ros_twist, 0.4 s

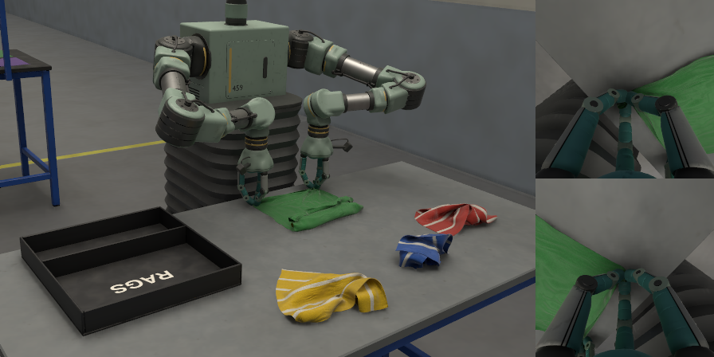R 289 -102 16, 0 1 -100, -100 -1 0, 1, tips 0 -9 147, 6 4 147, -7 4 148. L 277 122 15, 0 0 -100, 100 1 0, 0, tips 0 8 144, 6 1 146, -9 -4 147. Base. Camera 1580 -1029 655, -75 56 -34, 59 81 4

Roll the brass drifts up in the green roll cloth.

right_twist: {linear: {x: 0.006, y: 0.000, z: 0.005}, angular: {x: 0.00, y: 0.00, z: 0.00}}
right_gripper: {position: 0.034}
right_thumb: {thumb_x: 0.000, thumb_y: 0.000, thumb_z: 0.000}
right_index: {index_x: 0.000, index_y: 0.000, index_z: 0.000}
right_middle: {middle_x: 0.000, middle_y: 0.000, middle_z: 0.000}
left_twist: {linear: {x: 0.006, y: -0.001, z: 0.005}, angular: {x: 0.00, y: 0.00, z: 0.00}}
left_gripper: {position: 0.030}
left_thumb: {thumb_x: 0.000, thumb_y: 0.000, thumb_z: 0.000}
left_index: {index_x: 0.000, index_y: 0.000, index_z: 0.000}
left_middle: {middle_x: 0.000, middle_y: 0.000, middle_z: 0.000}
cmd_vel: {linear: {x: 0.000, y: 0.000}, angular: {z: 0.000}}
